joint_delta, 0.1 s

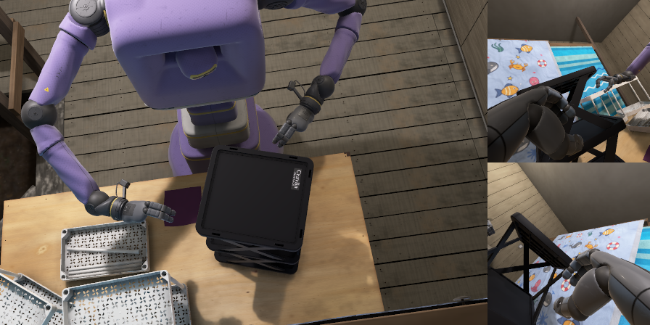R joints 77 40 -102 70 -146 -46 -132, 587 -126 322, 32 80 -52, 24 46 86, 31, tips 17 17 106, 26 64 106, 7 64 106. L joints -18 53 -6 127 110 -10 -48, 386 218 283, 44 -64 -63, -66 25 -71, 30, tips 17 -18 105, 26 -63 106, 7 -63 106. Torso joints 429. Camera 977 131 1628, -37 -2 -93, 12 99 -7

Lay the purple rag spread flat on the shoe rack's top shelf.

R499519490535496538493501t500500500i500500500m500500500 L594609355503478549612501t500501500i500500500m500501500
